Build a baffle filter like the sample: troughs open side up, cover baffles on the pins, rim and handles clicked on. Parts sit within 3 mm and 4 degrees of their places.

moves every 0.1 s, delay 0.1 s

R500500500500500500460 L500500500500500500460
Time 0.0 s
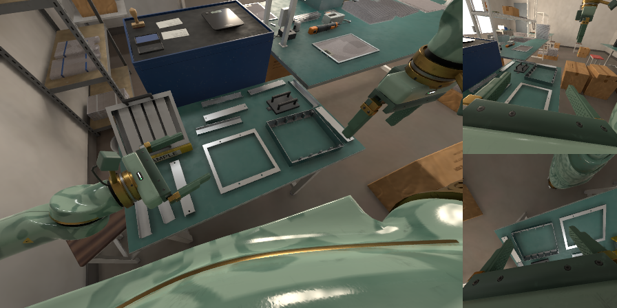C559 R580569312500600501404501471110e622485260 L480578300578516560558516420110e373562233 E483559

R498500502499502502460 L497505503500498501460
R496501504498505505460 L492512509501495504460
R493503508496509508465 L486521516502491506466
R490504512495512511500 L480528521502488508500
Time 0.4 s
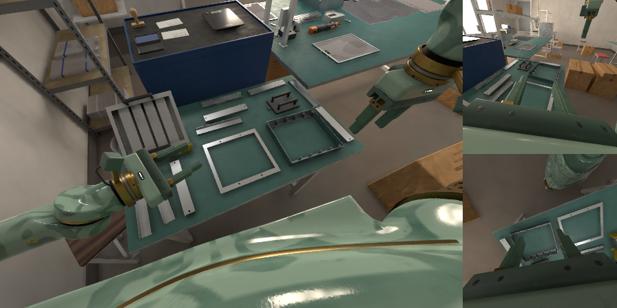C559 R578570313494600498403493478036e623488262 L477583304573519565562520424036e374564232 E483559

R487504515494515513500 L474535523502485511500
R486504517493516515500 L468538524501483512500
R485504519493517516500 L462540523500481513500
R485505520492517517500 L458539521500480513500
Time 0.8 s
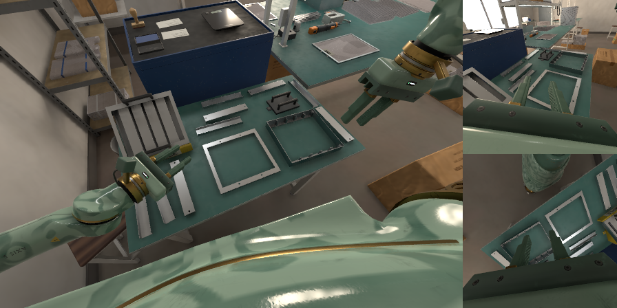C559 R572571320472596492404472502037e628498268 L464599314552528581574532441036e377570229 E483559

R485504520492517517500 L453535518499479512500
R485503521493517517500 L449531515498477511500
R485502522493517517500 L445526512496476510500
R486503523493517516500 L443521510495476508500
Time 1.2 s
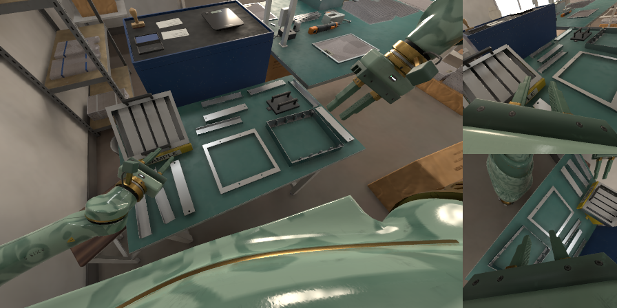C559 R566573329447584492418451529037e631510273 L443612320519536591583544465036e378574226 E483559

R487502524493517516500 L442513508495476505500
R487501525494517517500 L441507505495475502500
R487500527494518517500 L442499503495475499500
R487500528495518517500 L443493501495475496500
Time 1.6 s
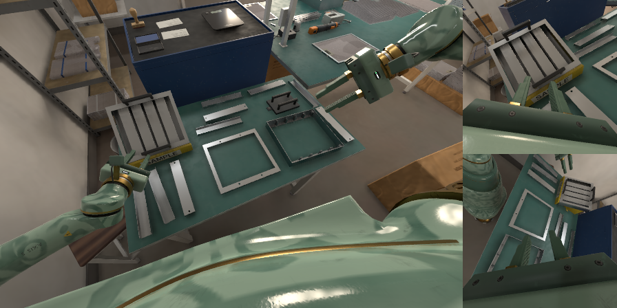C559 R561574339429571499438439549037e632519275 L421616323490542590588546488036e378574224 E483559

R489500528495518516500 L448486500496476493500
R490499529495519516500 L452479499497477490500
R492498530496519516500 L460472498498480488500
R493497532496520515500 L466468498500482487500
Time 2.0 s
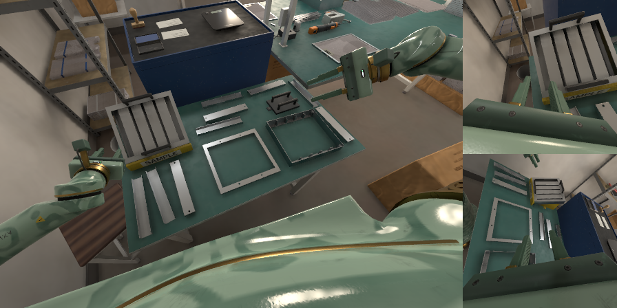C559 R557574351416552515470432567037e632528278 L400609323467549580592535516036e376570222 E483559

R495497532496520514500 L475467499501485487500
R496498531496520514500 L483469499502489488500
R497498531495520514500 L488470499502492489500
R499498530495521514500 L492473499502494490500
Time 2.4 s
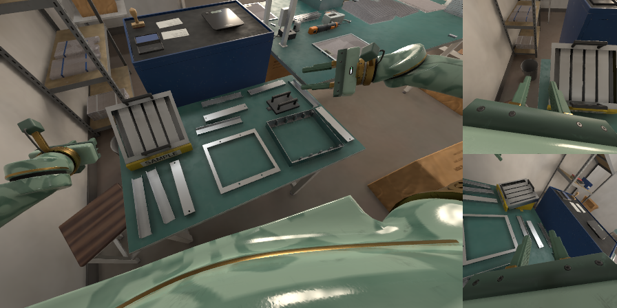C559 R555573366414534539509435576037e631536281 L390595322462555574592516536036e372562221 E483559

R500498529495522514500 L495474499502495492500
R501500527494521513500 L497477499502496493500
R502500526493521512500 L494480496502496494500
R503500524493521511500 L490483493502496494500
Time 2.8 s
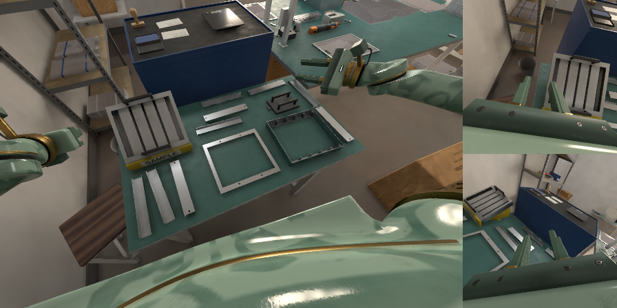C559 R555573376422523558539446574037e630540282 L388586322463557573591505542036e370559221 E483559

R503501520493521511500 L491488493501496496500
R502502517492521512500 L495494496
R502503515491520511500
R502504512490520511500
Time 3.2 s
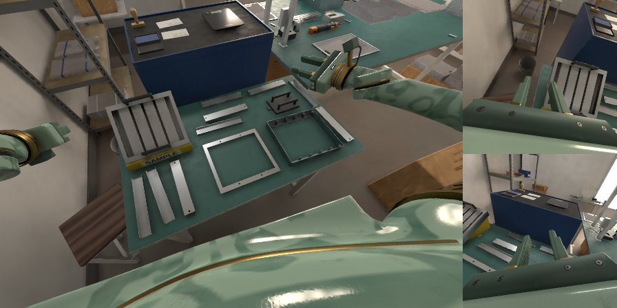C559 R557574385442519579571466561037e628549283 L385582320463558572589500546036e369555218 E483559

R501505508489520511500
R499506504489520510500
R497507499488519508500
R495508494486518508500
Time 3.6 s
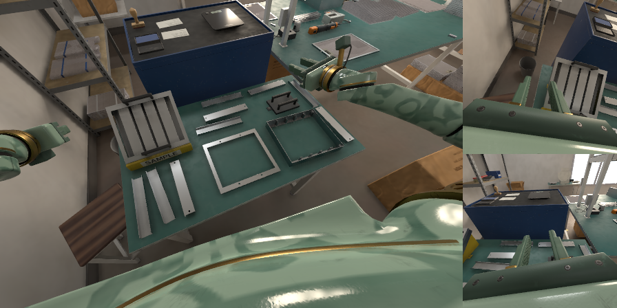C559 R556577388462526589590486542037e625554285 L385582320463558572589501546036e369555218 E483559

R493509487485517506500
R491509481484516504500
R489508476484514501500
R488506472485511499500e487515509
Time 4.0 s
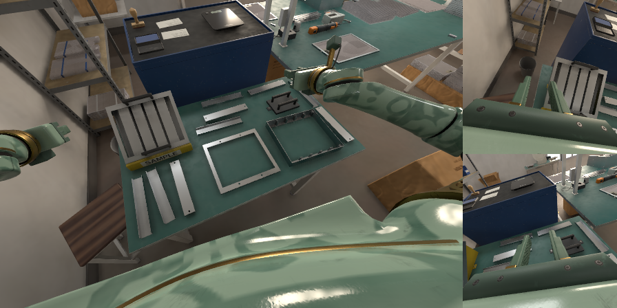C559 R553580382479541588597500523037e622558287 L385582320463558572589501545036e369555218 E483559

R490503474488508498500
R494501479491505498500
R496500485494503497500
R498500489496502497500
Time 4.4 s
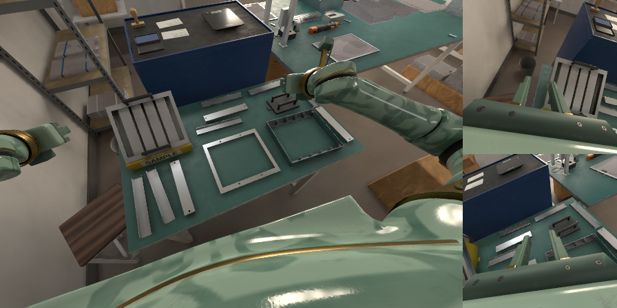C559 R549582371489556582599501513037e617563291 L385582320463558572589501545036e369555218 E483559

R499500493
R500500496499500500500
hold
hold
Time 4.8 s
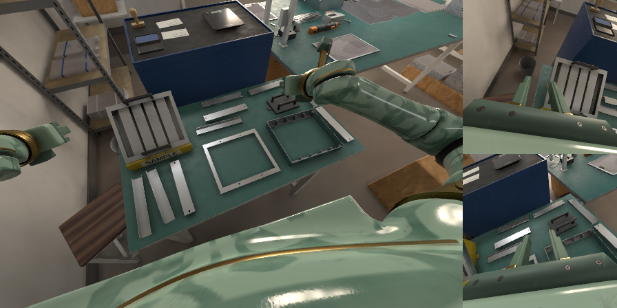C559 R548582369490558581599500512037e617563291 L385582320463558572589501545036e369555218 E483559

hold
R500503500e500500502 L500503499e499502499
R500511501499500500500e502502505 L500511500e499509500
R500520501e504506506 L500520500e498517501
R500524501e504510506 L500524501e498521501
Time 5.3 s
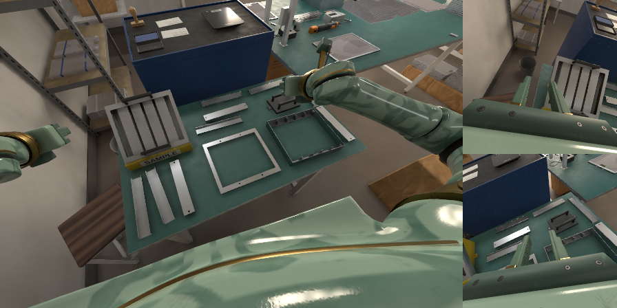C559 R549583369490559580599500512037e617561292 L385583319463558572589501545036e369554218 E483559

R500523500e504511505 L500523500e498521501
R501517499e504510505 L500517499e497518501
R500508498e503506504 Le497512501
Re502501502
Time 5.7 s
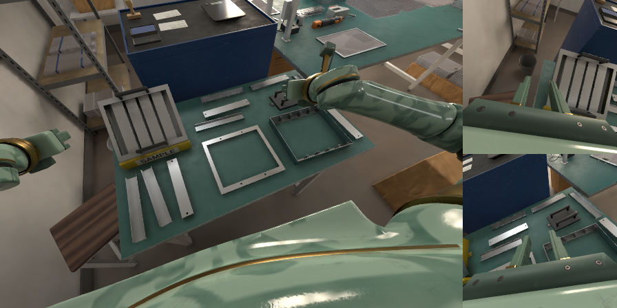C559 R550582365490559580599500512037e621556290 L387582315463558572589501545036e369553214 E483559

R500498500501500500500
hold
hold
R499501499500500500473
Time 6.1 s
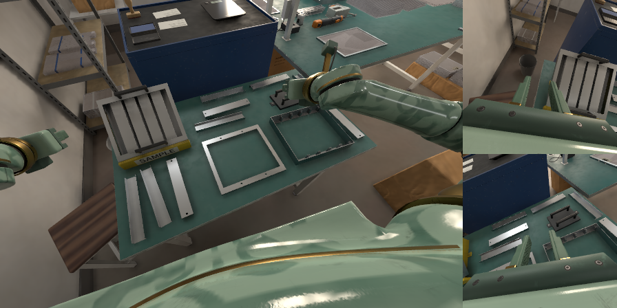C559 R550582365490558581599500512037e621556290 L387582315463558572589501545036e369553215 E483559

R492502497
R482505494500499500500
R468510491500497500500
R456515487500496500500
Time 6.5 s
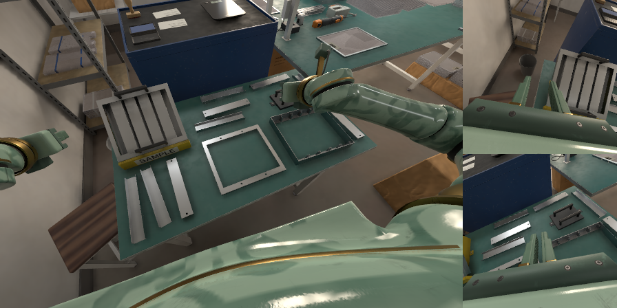C559 R542584363489558581599500514009e616562293 L387582315463558572589501545036e369554215 E483559

R449516485500496500500
R447516484499496500500
R448517484499495500500
R448517484500495500500
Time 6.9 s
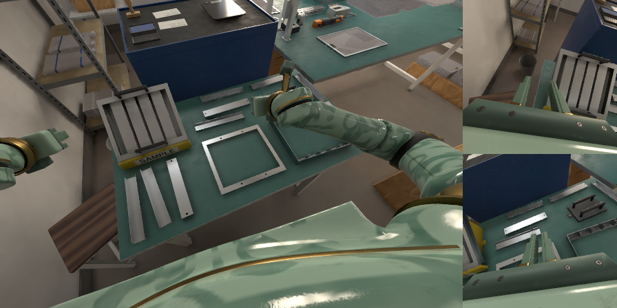C559 R520592357484559579598500520009e598577299 L387582315463558572589501546036e369554215 E483559

R448516483500495500500
R447516483499496500500
R448516483499496500500
R447517483499495500500
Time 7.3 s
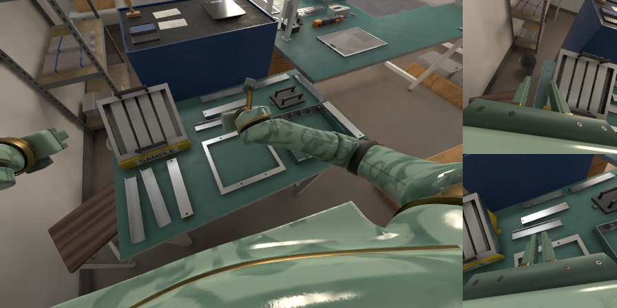C559 R501598351480560578597500525009e583585300 L387582315463558572589501546036e369554215 E483559

R448517483500495500500
R448516484500495500500
R448516484500495501500
R448517483500495501500
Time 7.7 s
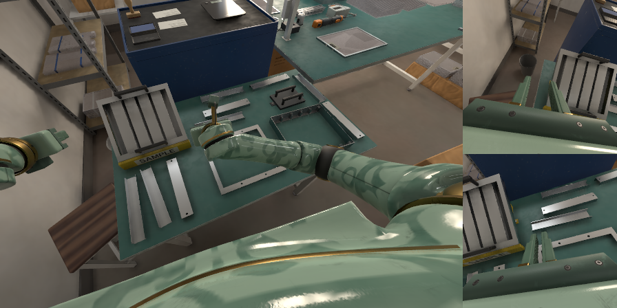C559 R476606344474560576595500532009e560590300 L387582315463558572589501546036e369554215 E483559

R448518483499495500500
R448517484499496500500
R455514486500496500500
R464512488500496501500
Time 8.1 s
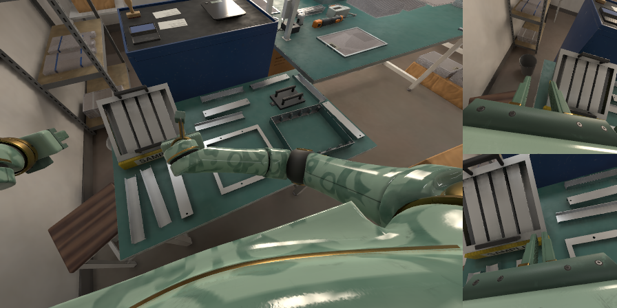C559 R454613337470560574592499538009e542590297 L387582315463558572589501546036e369554215 E483559

R478508493
R489504497
R495502498
R496501499
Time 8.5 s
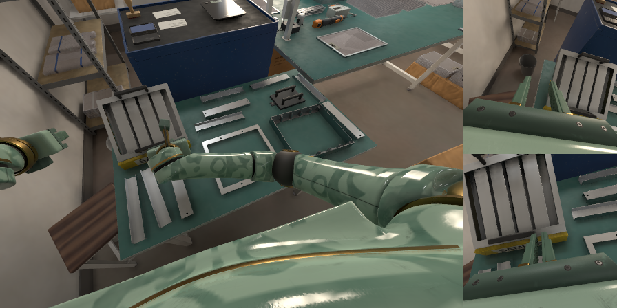C559 R447615335468560573592500540009e537589296 L387582315463558572589501545036e369554215 E483559

R498501499
hold
hold
hold
B499500500
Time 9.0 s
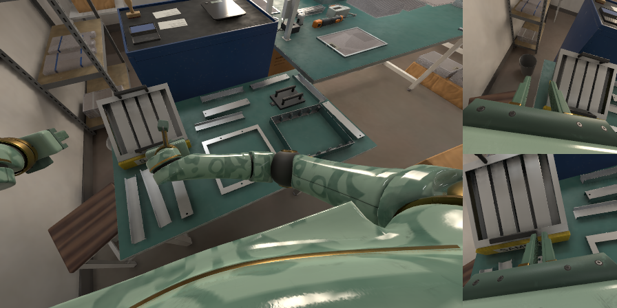C559 R447615335468560573592500540009e536589296 L387582315463558572589501545036e369554215 E483559

B492502504
B480506511
B466510518
R499497496 B456512523
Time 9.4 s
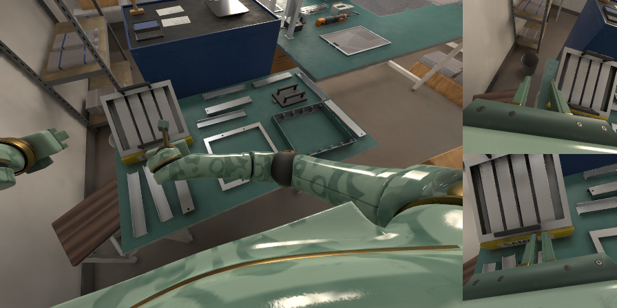C559 R447616335468560573592500540009e537589295 L387582315463558572589501546036e369553214 E483559

B451513525
B453513524
L501500500 B459511520
B472508514
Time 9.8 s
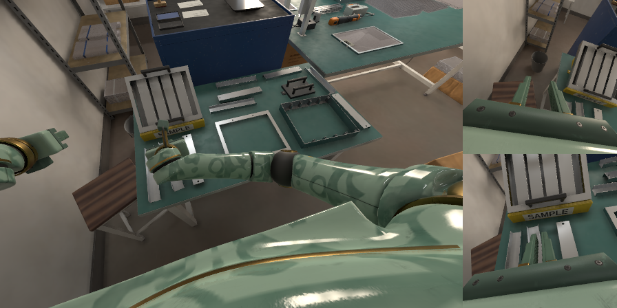C559 R447615335468560573592500540009e537589297 L387582316463558573589500545036e369554215 E483559

B486504508
hold
hold
hold
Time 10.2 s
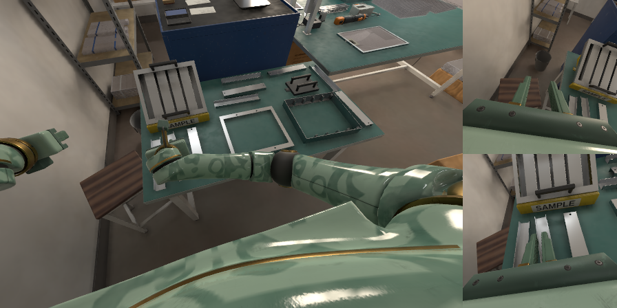C559 R447616335468560573592500540009e536589295 L387582315463558572589501545036e369553214 E483559

hold
hold
hold
R500512501
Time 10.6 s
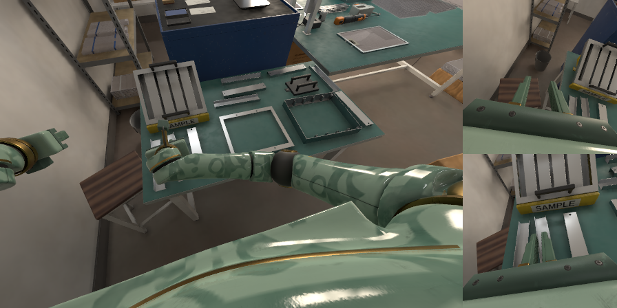C559 R447615335468560573592500540009e536589296 L387582315463558572589501545036e369553214 E483559

R500525502501500500500
R500532503
R500533502
R501529501500500500500
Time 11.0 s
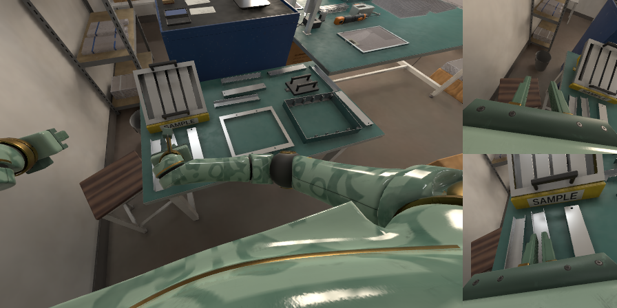C559 R446628336468560574592500540009e536590295 L387582315463558572589501545036e369553214 E483559

R501521500
R500511500
R500503500500500500511
hold
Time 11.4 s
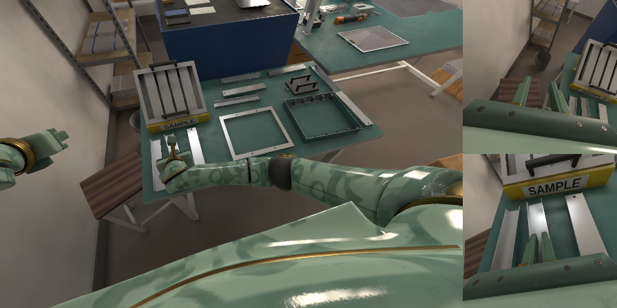C559 R447634336468559574592499540018e536590294 L387582315463558572589501545036e369553214 E483559

R500499499
hold
R500497499
R500485500
R503472501
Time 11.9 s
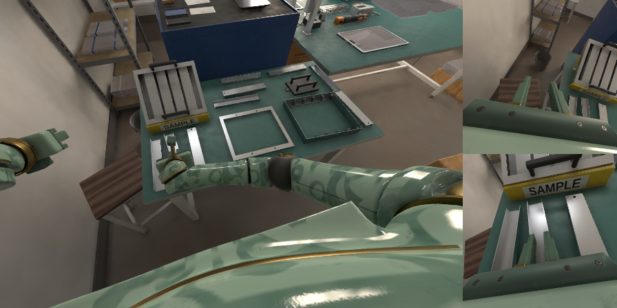C559 R447631336468560574592499540017e536590294 L387582315463558572589501545036e369553214 E483559

R513465504500501500500
R526467508
R539479512500502500500
R548492516500502500500
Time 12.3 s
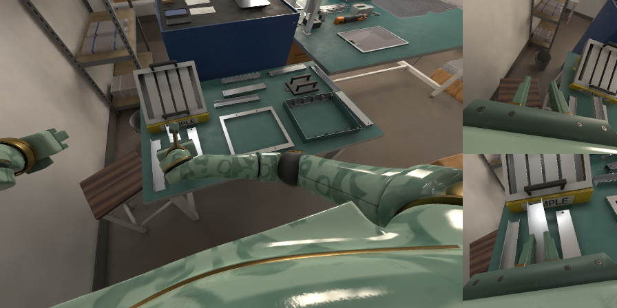C559 R454620338469560574592500539017e541590297 L387582315463558572589501545036e369553214 E483559

R552499518500503500500
R551500517499503500500e547495509
R552500517
R552500517499502500500
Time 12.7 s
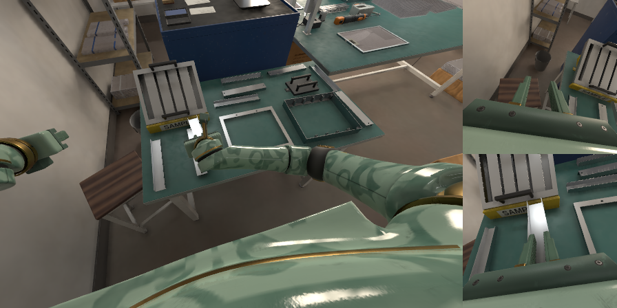C559 R478619346471560574593500536017e566589301 L387582315463558572589501545036e369553214 E483559

R552501517499503500500
R552501517
R552501517499502499500
R551500517499503499500
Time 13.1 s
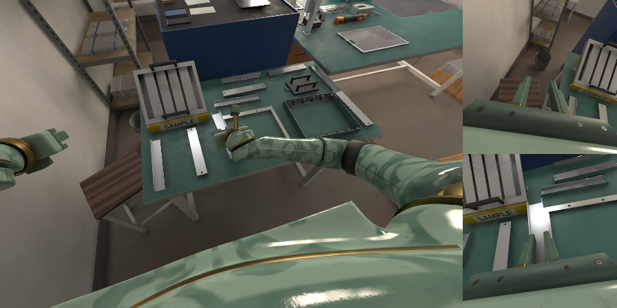C559 R500619353474562574594500533017e586583301 L387582315463558572589501545036e369553214 E483559

R550499517
R551500517500502500500
R552500517500503500500
R551500517
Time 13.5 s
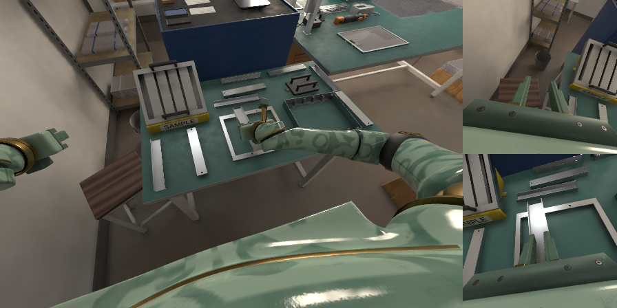C559 R518619359476562575595500530017e599576299 L387582315463558572589501545036e369553214 E483559

R552499517499502500500
R552499517499503499500
R552499517
R551500517500502500500
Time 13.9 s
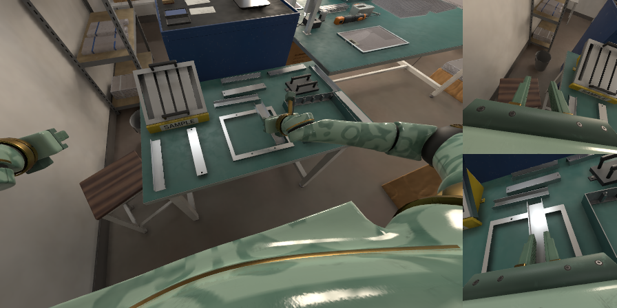C559 R543619367479563575596500527017e615563293 L387582315463558572589501545036e369553214 E483559

R552500517500503500500
R552500517
R551499517500502500500
R548500516499503500500
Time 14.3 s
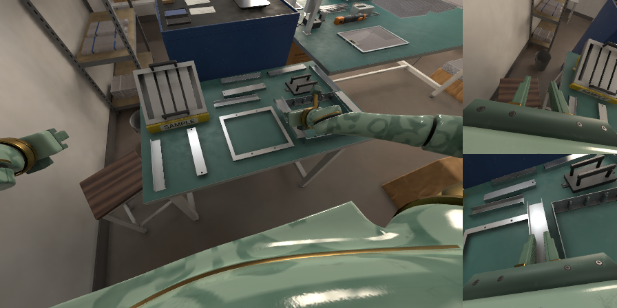C559 R565619375481563575597500524017e623553288 L387582315463558572589501545036e368553214 E483559

R538505512
R524509507
R512507503
hold
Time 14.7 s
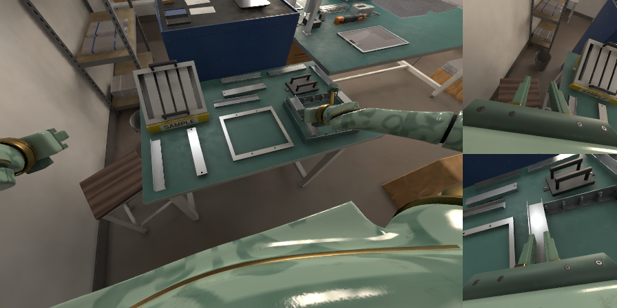C559 R576622378483564575598500522017e624551287 L387582315463558572589501545036e368553214 E483559

hold
hold
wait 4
R499502500501500499500
R499504501
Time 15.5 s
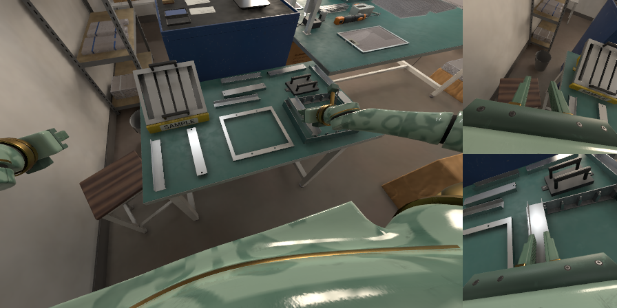C559 R576622378483564575598500522017e624551287 L387582315463558572589501545036e369553214 E483559

R500505501501500499500
R501505501
R500505501
R499504502
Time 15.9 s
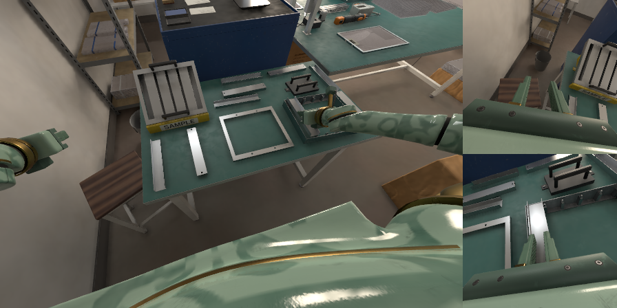C559 R576624379484563576598499522017e623553288 L387582315463558572589501545036e369553214 E483559

R499504502501500501500
R500504501503500501500
R500505499503500501500
R500507499503500500500
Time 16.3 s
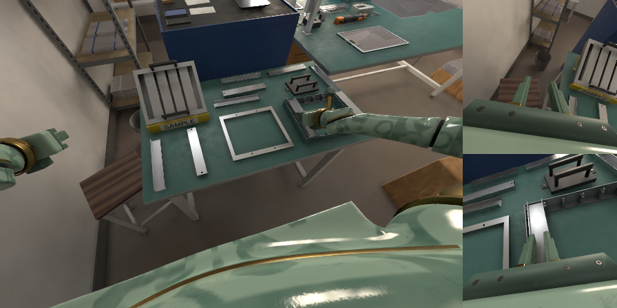C559 R576626380483561577598499522017e623555288 L387582315463558572589501545036e369553214 E483559

R500511499
R501514499
R500512500
R500509500
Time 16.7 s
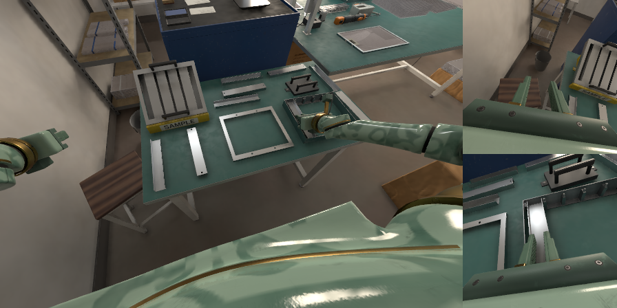C559 R576632379483560579598499522017e621560287 L387582315463558572589501545036e369553214 E483559

hold
hold
hold
hold
R500500499500500500493 L508506502500501500474
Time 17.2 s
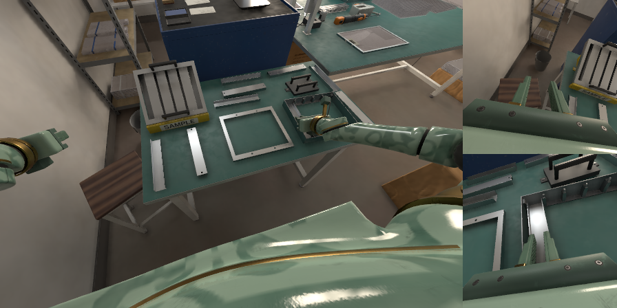C559 R576633379483559579598499522017e621560287 L387582315463558572589501545036e369553214 E483559

R500498499 L517514505500502500500
R500485500 L526523508499503500500
R500468500 L533529509499504499500
R496455497500501500500 L537531510499504499500
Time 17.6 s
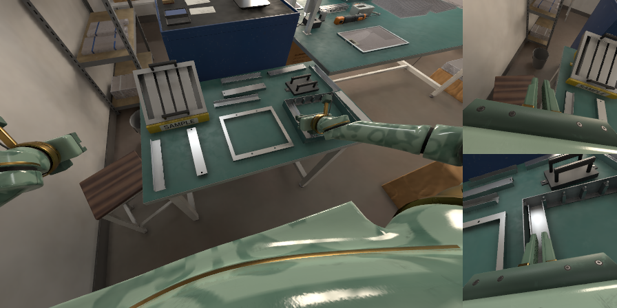C559 R576627379483559579598499522009e623556287 L396591318466559573591501542010e372563220 E483559

R490450494 L538532510499504499500
R481450490500502500500 L539533510499505499500
R474453487501503501500 L538533510499505500500
R470455485501503501500 L538533510499505500500
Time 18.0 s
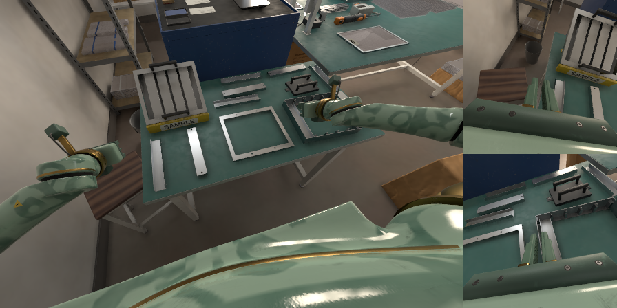C559 R569606375486559579598499519009e626547286 L413605323471561574593501536010e381576228 E483559

R470456485501503500500 L537532510499505499500
R469455485501503500500 L537532509499505499500
R470457485501503501500 L532531507500504499500
R474462487501503501500 L522528505500503499500
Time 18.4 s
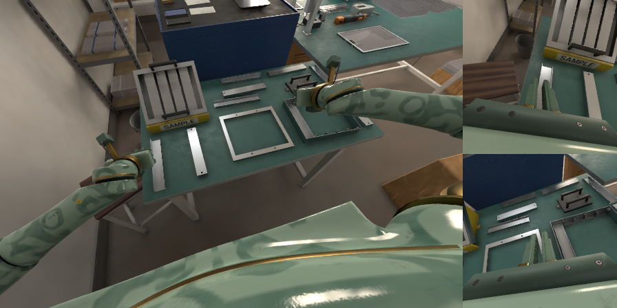C559 R558590370488558581599499515009e625546288 L426617326476562575595501530010e388583232 E483559

R481472491 L510521502
R488484495500501500500 L503512500
hold
hold
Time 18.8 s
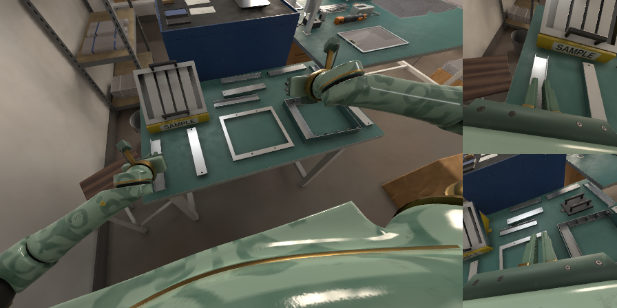C559 R551580366490558581599500512009e622548292 L430625327478562575596500528010e393587234 E483559

hold
hold
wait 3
L499509499
L499519499500499501500
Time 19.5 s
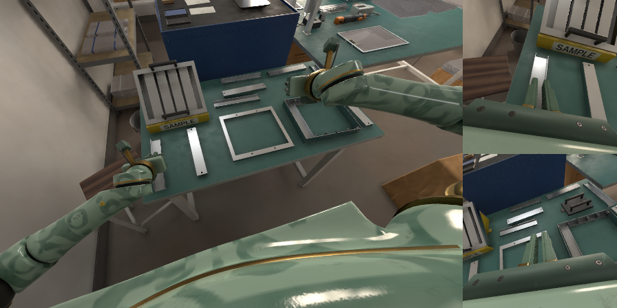C559 R551581367490558581599500512009e622548292 L430625327478562575596500528010e393587234 E483559

L500522499
L500518499
L500510499
L500503499500500500510
